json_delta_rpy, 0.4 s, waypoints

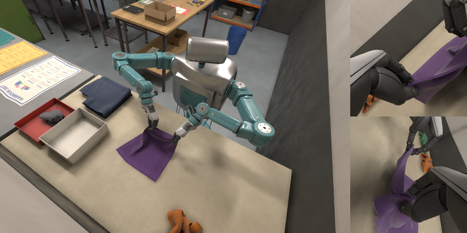R 526 -76 908, 27 -5 -96, 37 93 6, 2, tips 17 41 123, 20 58 125, 4 59 125. L 526 96 911, 28 -13 -95, -94 14 -30, 0, tips 16 -41 123, 20 -56 125, 5 -55 124. Base. Camera 923 282 1684, -55 -29 -79, -54 84 7

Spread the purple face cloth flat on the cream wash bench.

{"right": {"position": {"x": -18.5, "y": -0.6, "z": -22.5}, "rotation": {"roll": 0.7, "pitch": 2.6, "yaw": -0.1}, "grip": 0.00, "thumb": {"thumb_x": 0.3, "thumb_y": 12.9, "thumb_z": -5.3}, "index": {"index_x": -0.3, "index_y": -11.2, "index_z": -4.2}, "middle": {"middle_x": 0.6, "middle_y": -5.5, "middle_z": -2.6}}, "left": {"position": {"x": -19.6, "y": 0.2, "z": -23.2}, "rotation": {"roll": 1.4, "pitch": 2.1, "yaw": 0.9}, "thumb": {"thumb_x": 1.2, "thumb_y": -15.8, "thumb_z": -6.3}, "index": {"index_x": -0.4, "index_y": 12.0, "index_z": -4.9}, "middle": {"middle_x": 0.1, "middle_y": 4.1, "middle_z": -1.9}}, "base": {"forward": 0.0, "left": 0.1, "turn_left": 0.0}}
